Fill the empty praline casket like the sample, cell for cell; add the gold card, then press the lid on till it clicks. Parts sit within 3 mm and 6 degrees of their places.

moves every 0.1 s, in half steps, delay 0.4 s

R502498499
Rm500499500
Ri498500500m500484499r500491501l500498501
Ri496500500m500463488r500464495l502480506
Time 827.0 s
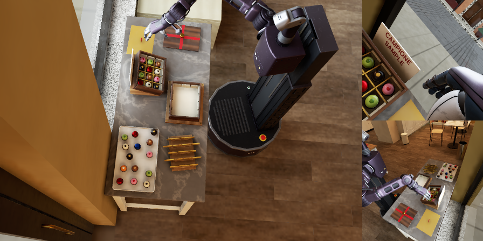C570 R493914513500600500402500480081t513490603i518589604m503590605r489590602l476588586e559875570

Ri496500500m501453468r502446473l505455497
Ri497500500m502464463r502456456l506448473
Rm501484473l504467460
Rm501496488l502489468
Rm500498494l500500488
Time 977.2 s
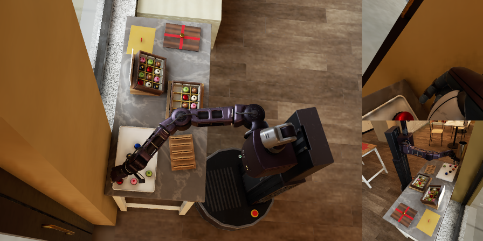C570 R454952343496600497406495468022t513515605i513563605m506537563r492534555l482533550e524900402

R502498499
hold
R504498501
R504496501
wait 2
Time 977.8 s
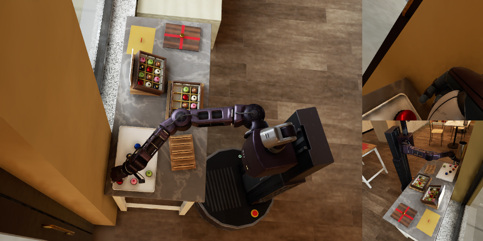C570 R454953343496600497406495468022t513515605i513563605m506537563r492534555l482533550e524900401

hold
R504512499
R506522498t500505500i500495500e501506496
R506528498
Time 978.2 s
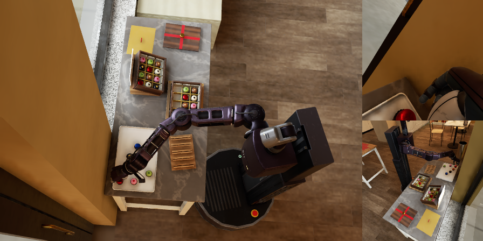C570 R455953344496600497406495468022t513515605i513563605m506537563r492534555l482533550e524900402

R503524497t500505500i500495500
Rt500505500i500495500
Rt500505500i500495500
R502500499t500503499i500497499
R502500499t500505499i501496499m500500498r500500498l500500499
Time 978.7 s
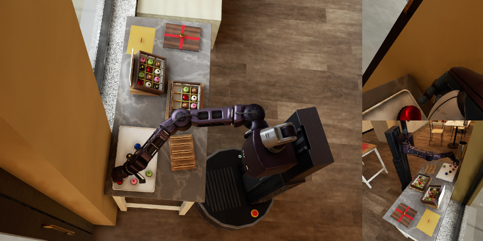C570 R455956343496600497406495468017t513518605i513560605m506537563r492534555l482533550e524901401

Rt500507498i501493498m500500497l500500498
Rr500500498
Rt500506499m500500497r500500498l501500498
hold
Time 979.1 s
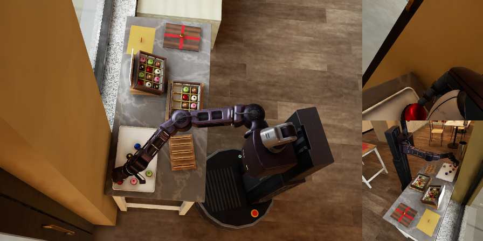C570 R455958343496600497406495468014t513521605i513558606m506537563r492534555l482533550e524902401

hold
R502472499
R502444501
R506418507
R518418518500498500500
R537440545498494501500e501466581
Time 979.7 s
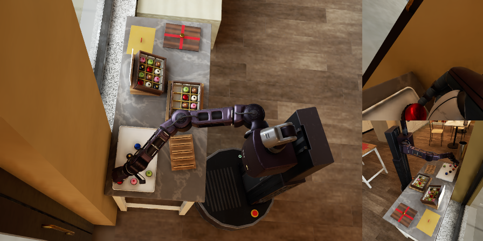C570 R455958343496600497406495468013t513521605i513557605m506537558r492534552l483533547e525903401

R555470573499490502500e514478615
R567492591499488502500
R572496595498488501500
R574500595500488500500
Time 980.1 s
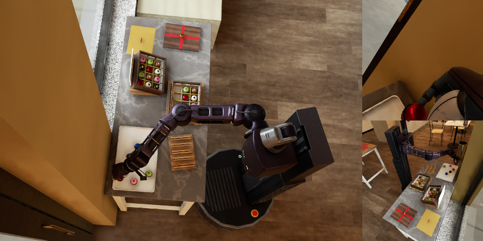C570 R457944346495600497406494467013t513521605i513557605m506537558r492534552l483533547e524896406

R572500593500488500500
R572500593500488500500
R572500593498488501500
R572502593498488501500
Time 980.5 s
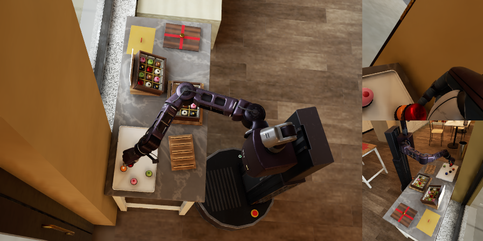C570 R469942363494600495409492460013t513521605i513557605m506537558r492534552l483533547e528894429

R572502595498486501500
R572500595500486500500
R572500593500488500500
R571502591498488501500
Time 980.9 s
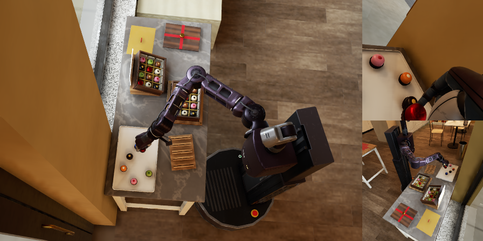C570 R483942381492600494412490453013t513521605i513557605m506537558r492534552l483533547e540893450

R571502591498488501500
R572500593498488501500
R570500594498488501500
R570500594499488502500e616482532
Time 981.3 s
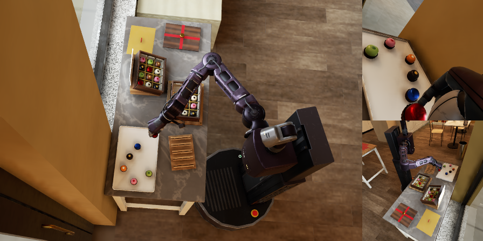C570 R496941400492599493416489446013t513521605i513557605m506537558r492534552l483533547e557892467

R567502591499488502500e609488524
R558514576500490500500e589494513
R543526560500492500500
R525540534
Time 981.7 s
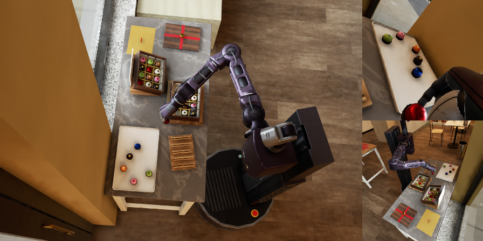C570 R510942418491599491421487440013t513521605i513557605m506537558r492534552l483533547e579888477

R510542514
R502530499
hold
hold
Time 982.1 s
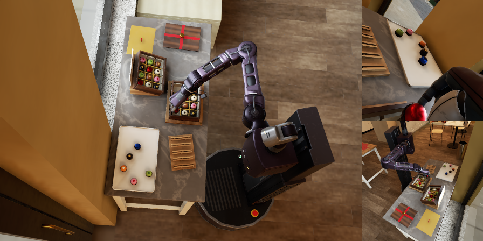C570 R521945432490599490426486435013t513521605i513557605m506537558r492534552l483533547e597886480

hold
R499500498
R499504498
R499518498
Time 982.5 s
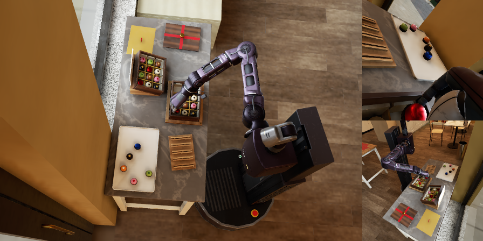C570 R521950433491599490426486435013t513521605i513557605m506537558r492534552l483533547e597886480

R499534498
R501540498
R501534498t500505499i500496499m500500499r500500499l500501499
R501518498t500502500i500499500m500500499l500500499
Rt500499500i500501500m500500501r500500501l500499500
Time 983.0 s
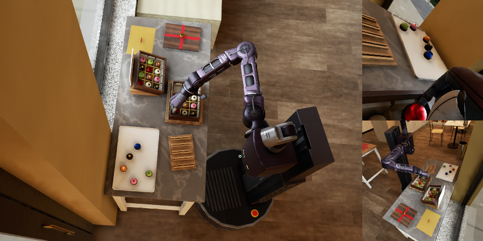C570 R521952433491599490426486435013t513521605i513557605m506537558r492534552l483533547e597886480

Rt500496500i500502500m500500501r500500501l500499501
hold
hold
hold
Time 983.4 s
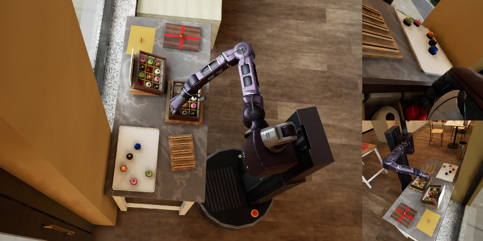C570 R521957433491599490426486435013t513522605i512558605m506537557r492534551l482533546e594887480

Rt500495501
hold
Rt500494501i501500500
Rt500493501
hold
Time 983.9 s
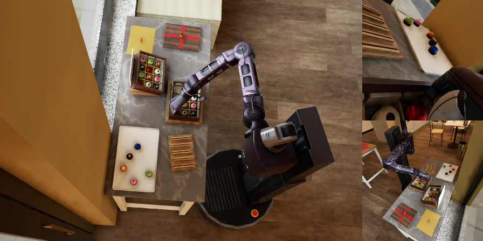C570 R521957433491599490426486435014t513522604i512560605m506537558r492534552l482532547e594887480

Rt500490501i501502500
R502496499t500489500
R502492499t500488500i500503500
R502488499t500488500
